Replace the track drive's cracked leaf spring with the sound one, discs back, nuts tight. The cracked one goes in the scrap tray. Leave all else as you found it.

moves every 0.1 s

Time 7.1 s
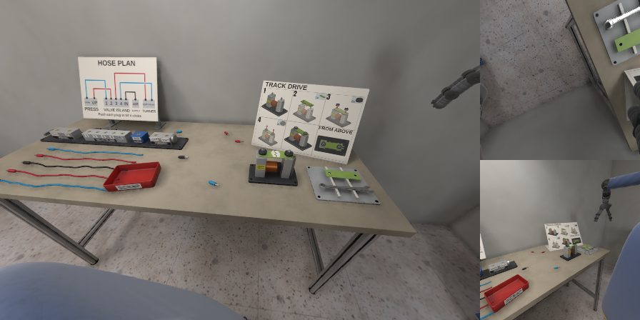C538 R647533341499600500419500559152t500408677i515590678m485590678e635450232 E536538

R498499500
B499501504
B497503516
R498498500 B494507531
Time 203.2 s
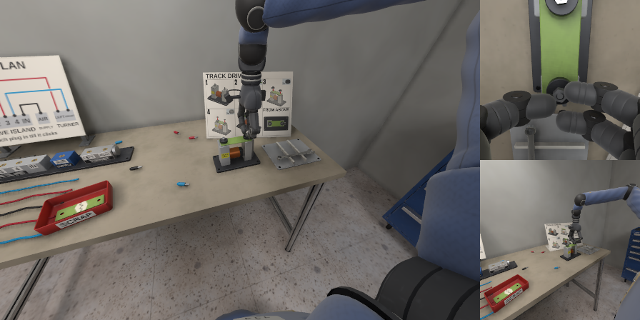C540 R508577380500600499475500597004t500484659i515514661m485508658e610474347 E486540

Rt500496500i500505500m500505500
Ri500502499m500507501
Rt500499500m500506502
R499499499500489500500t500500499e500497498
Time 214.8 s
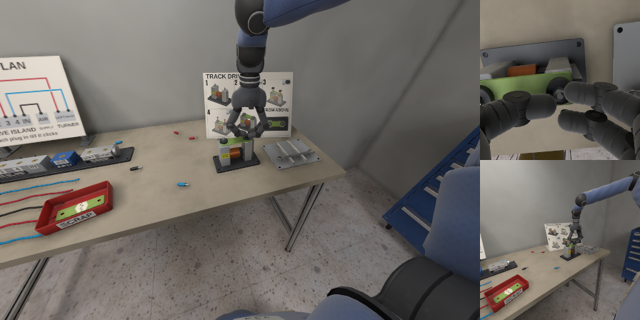C540 R506578377500600500600500504003t500485659i515513660m485509659e604459337 E486540

R496499499500549500500e500508507
R496499499500550500500t500506497i500494497m500498499e500508508
R497499500500550500500e502510508
R497499500500549500500
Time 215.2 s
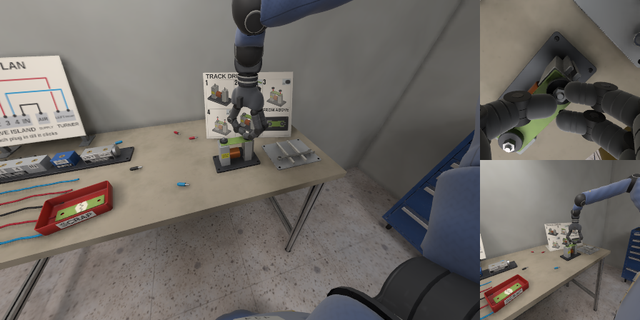C540 R505578378500600500578500437002t500485659i515513661m485507658e604461339 E486540

R497499501500549500500i500493497e501509508
R498499501500549500500
R498499501500549500500e502509508
R499499501500548500500e502507505
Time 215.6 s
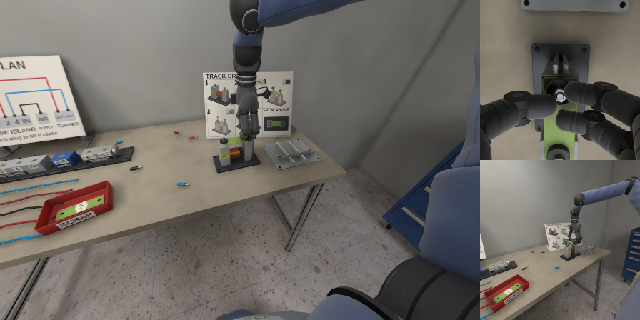C540 R504578379500600500518500402002t500485659i515513661m485507658e604465342 E486540

R499499501500547500500e500501501
R500499501500547500500
R500499501500548500500e503507505
R501499501500549500500
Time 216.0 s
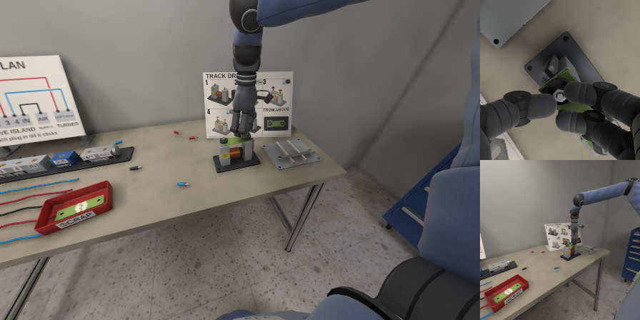C540 R504578380500600500451500413002t500485659i515513661m485507658e604466343 E486540

R501499501500549500500e505508505
R502499501500549501500
R502499500500549500500e506509505
R502499500500550500500
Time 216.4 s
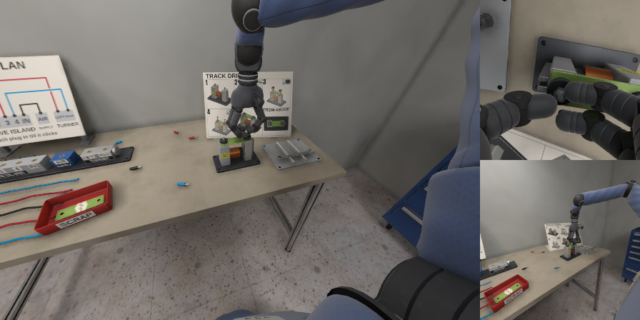C540 R505578381500600499406500467002t500485659i515513661m485507658e606469345 E486540

R502499499500550500500e505508505
R502499498500549500500
R502499498500549500500e505508504
R502499498500549500500
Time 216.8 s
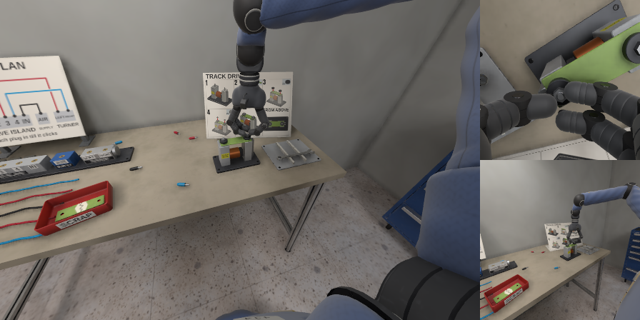C540 R506578381500600500407500538002t500486659i515513661m485507658e608472347 E486540

R502499497500549500500e506509503
R501499497500549500500
R501499496500550500500e505508503
R501499496500547500500t500504498i500495497e504506502
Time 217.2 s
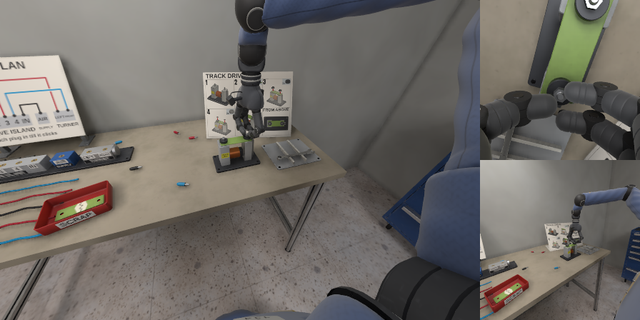C540 R507578380500600500455500589002t500486659i515513661m485507658e610475348 E486540

R500499497500531500500t500501499i500498499e502501500
R499499498500514500500t500499500i500501500m500501500e501497498
R499499499500504500500t500498500i500502500m500502500
Rt500496500i500504500m500504500
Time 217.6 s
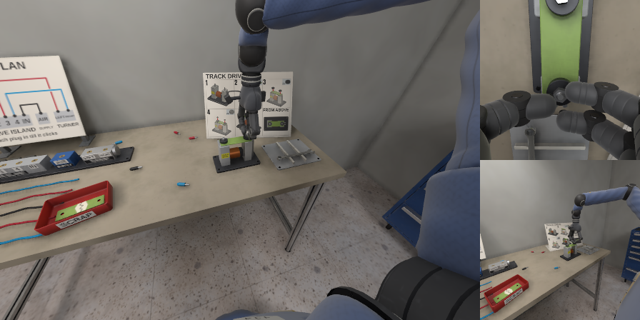C540 R508578380500600499475501597005t500484659i515515661m485508658e610474347 E486540

Rm500507501
Rm500507501
R499498499500497500500i500500499m500505501
R499498500500480500500m500503501e500498498
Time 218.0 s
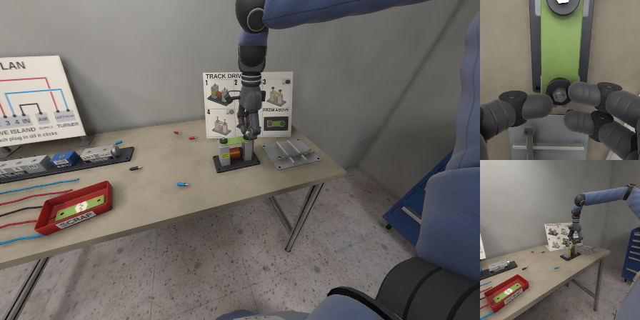C540 R507578380500600499470501596012t500481659i515517661m485515659e610474347 E486540

R498499501501462500500
R497499501501453500500t500501500e497495497
R497499500500451500500
R497498500500450499500e496494498
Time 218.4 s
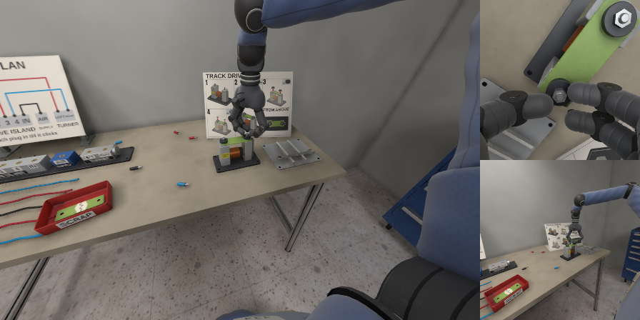C540 R507578381500600499417500556012t500482659i515516660m485516660e608471346 E486540

R497499500500450500500
R496498500500450500500e496493497
R497499499501451500500e496493496
R496498498501451500500
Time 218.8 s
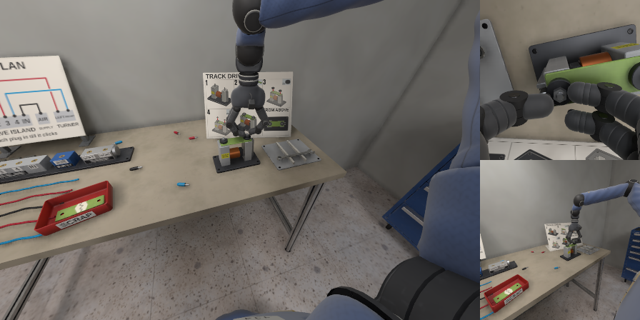C540 R505578381500600500401500487011t500482659i515516660m485516660e606468344 E486540

R496499497500451500500e496494497
R497499498500451499500e495493496
R497498497501450500500
R497498496501450500500e498494495
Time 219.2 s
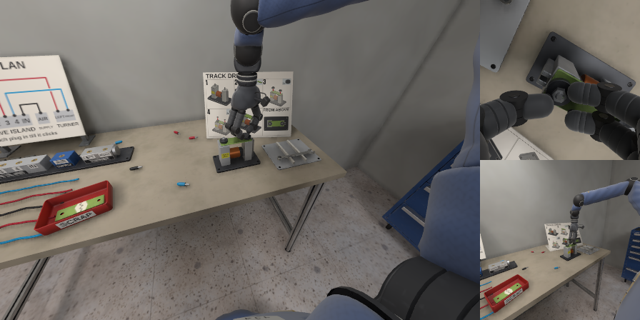C540 R504578380500600500435500424011t500482659i515516660m485516660e605465343 E486540

R498498496500449500500e496491494
R498499496500449499500e496492495
R499499496500450500500e498494495
R499498496500450500500e499494494
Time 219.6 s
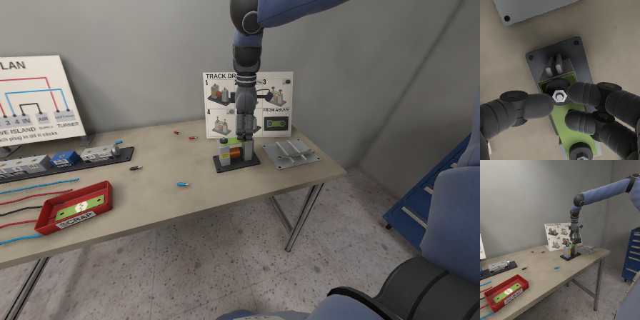C540 R504578379500600499503499400011t500482659i515516660m485516660e603461340 E486540

R500498496500451500500e500494494
R501499496501451500500e500494494
R501498496501451500500e500493494
R501499496500451500500e499494494
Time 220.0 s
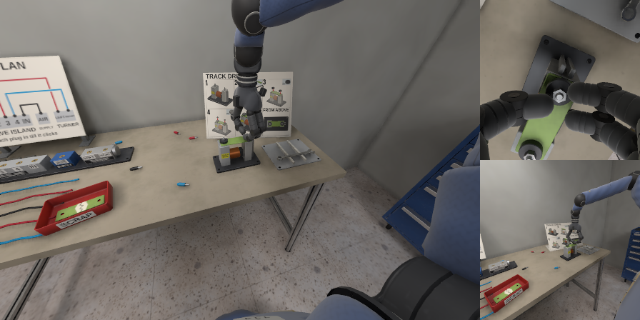C540 R505578378500600500568500427011t500482659i515516660m485516660e602458337 E486540

R501499497500450500500e499495494
R502499498500450500500
R503498498500451500500e500494493
R503499498500451500500
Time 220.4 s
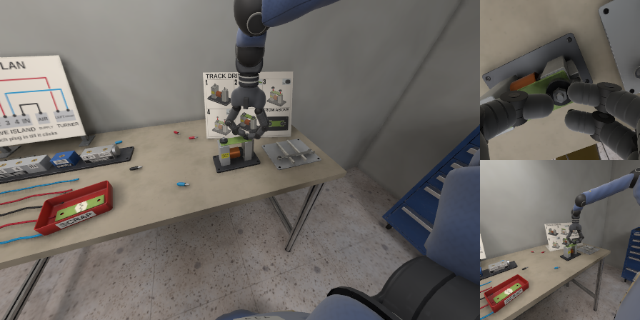C540 R506578378500600499600500490011t500482659i515516660m485516660e601455334 E486540

R503498498501451500500
R502498499501451500500e498493493
R502499501500451500500
R502499501500457499500t500505500i500495500m500496501
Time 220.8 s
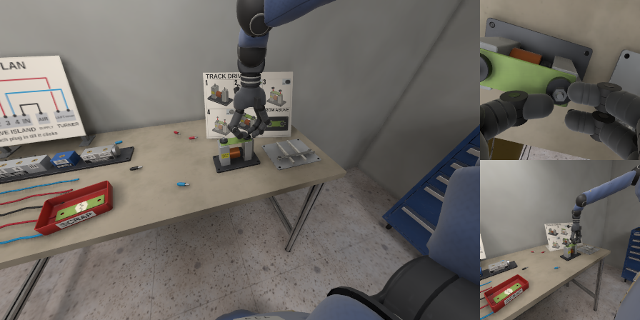C540 R507578378500600499582501557011t500482659i515516660m485516660e600451331 E486540

R501499500500474500500
R500498499500489500500t500505500i500495500m500495500e504505504
Rt500499499i500499500m500494500
Rm500494500
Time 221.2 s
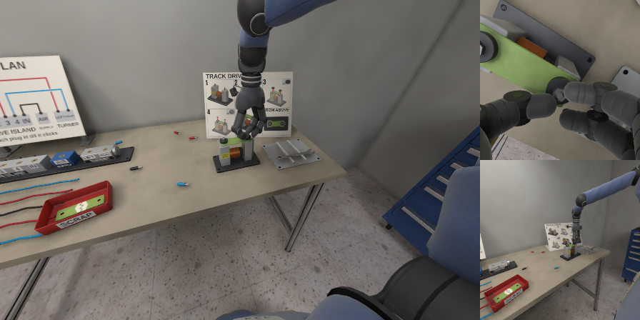C540 R507578378500600499571501570004t500484659i515513661m485510661e600452331 E486540

Rt500503498i500498499m500500499
Rt500506498i500496498m500500498
R498499498501507500500t500507496i500494497m500499497e506511509
R498499498501525500500e512521517
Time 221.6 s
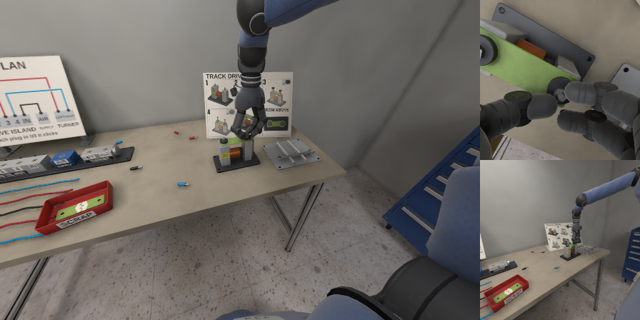C540 R507578378500600500577500564002t500486659i515514661m485508658e601453332 E486540

R498499498500540500500t500506496m500498499
R497499498500547500500
R496499498500550500500e503509509
R496499499500550500500e502508508
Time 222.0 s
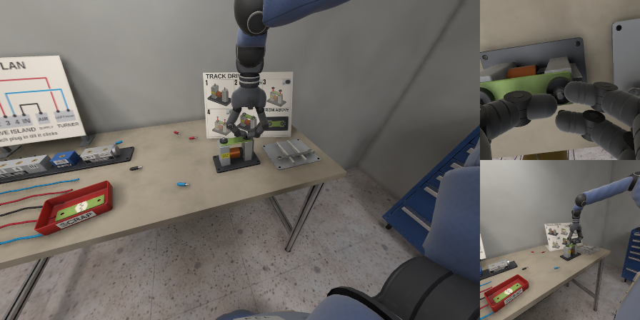C540 R506578377500600500600500501002t500485659i515513661m485507657e604459337 E486540

R497499499500550500500e502509508
R497499500500550500500
R497499500500549500500e502509508
R497499501500549500500
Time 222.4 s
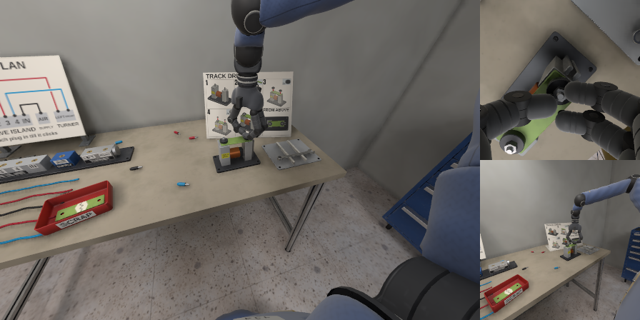C540 R505578378500600500576500435002t500486659i515513661m485506657e604462340 E486540

R498499501500550500500e502508507
R498499501500550501500
R498499501500549500500e503509507
R499499501500547500500e501504504
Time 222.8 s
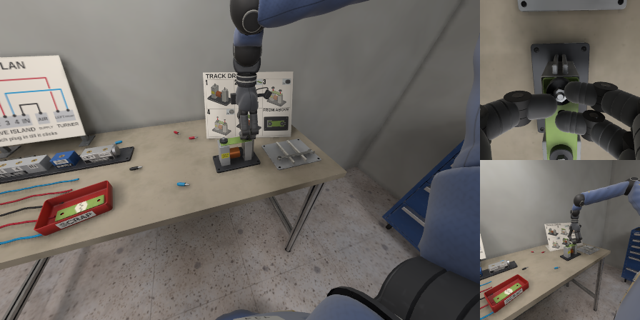C540 R504578379500600500514500401002t500486659i515513661m485506657e604465343 E486540

R499499501500546500500e499500501
R500499501500547500500
R500499501500548500500e503508505
R501499501500549500500
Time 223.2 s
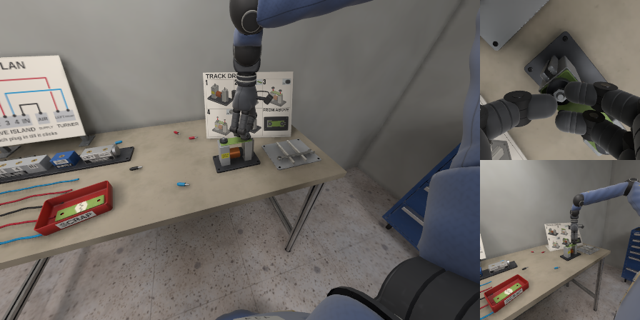C540 R504578380500600500448500415002t500486659i515513661m485506657e604466344 E486540

R501499500500549500500e505509505
R501499500500549500500
R502499500500549500500e506508505
R502499499500550500500
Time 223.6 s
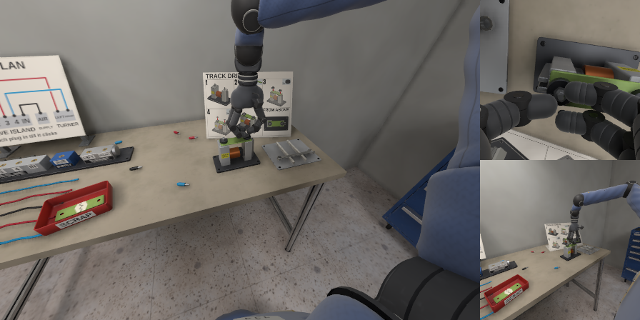C540 R505578381500600500404500471002t500486659i515514661m485506657e606470346 E486540

R502499499500550500500e506509504
R502499498500549500500
R502499498500549500500e506509504
R502499497500549500500
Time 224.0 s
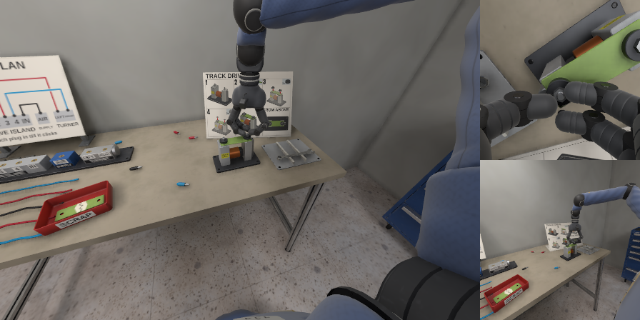C540 R507578381500600499409500541002t500486659i515514661m485506657e608473347 E486540

R501499497500550500500e506508503
R501499497500549500500
R501499496500549500500e505507503
R500499497500544500500t500504498i500495497e504505502
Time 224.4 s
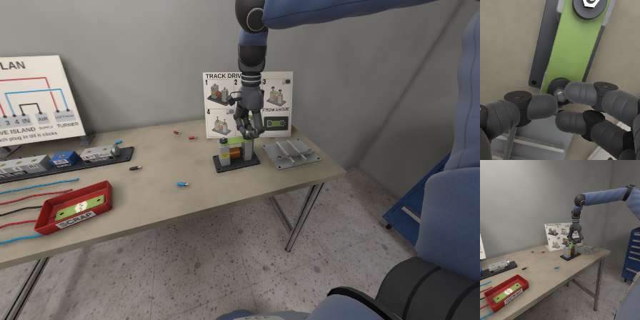C540 R507578380500600500458500591002t500486659i515514661m485506657e610475348 E486540

R499499497500528500500t500501499i500499499e502500499
R499499498500513500500t500499500i500501500m500501500
Rt500498500i500502500m500503500e500497498
Rt500496500i500504500m500504500
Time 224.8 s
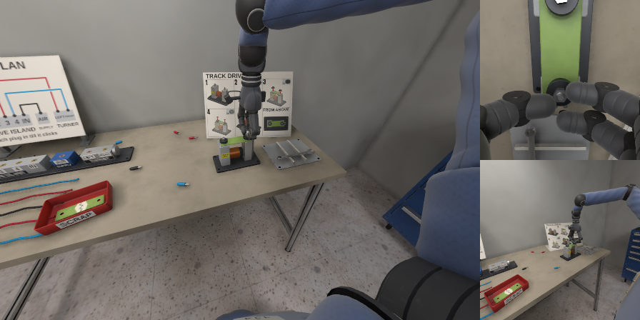C540 R508578380500600499475501597005t500484659i515515661m485508657e610474347 E486540

Ri500503500m500505500
Rm500506502
R500494499500498500500t500496499i500503499m500509502e501497497
R501482499500495500500i500503499m500508502e499481485
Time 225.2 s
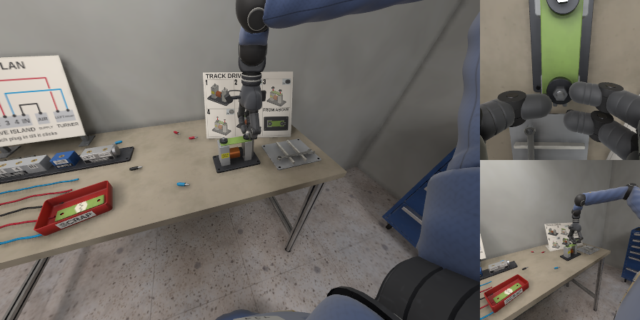C540 R508577380500600499473501596015t500480659i515519661m485516659e610473347 E486540

R506473498500488500500e502476478
R518475498500475500500e513484478
R530484498500464500500e524495480
R534491499500458500500m500501500e526500482
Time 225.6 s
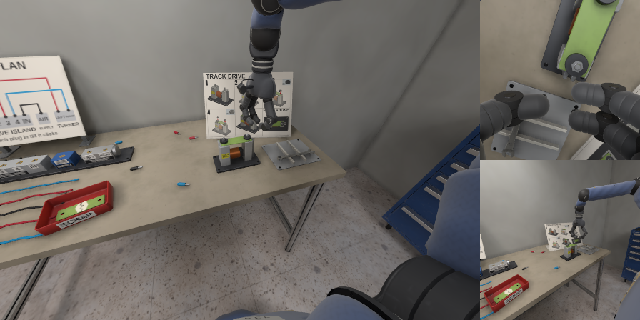C540 R517569380499600499438500578019t500478658i515520660m485520660e615466337 E486540

R531495499500457499500e522502485
R528497499499456499500e519501487
R527498499499456499500e518501487
R526499498499456499500e518502487
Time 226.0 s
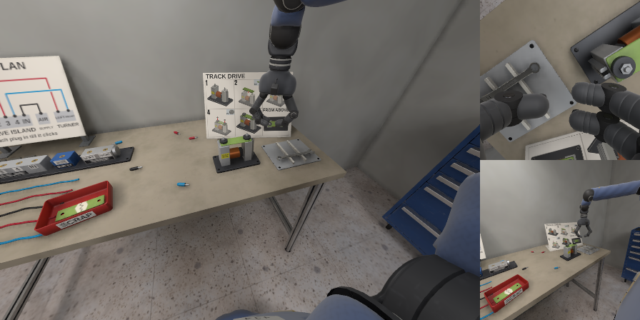C540 R529568380500600498403500526020t500478658i515520660m485520660e624466331 E486540

R526499498500456500500e517503487
R525498499500456500500e516502488
R525498498499456500500e515502489
R524499498499456499500e514503489
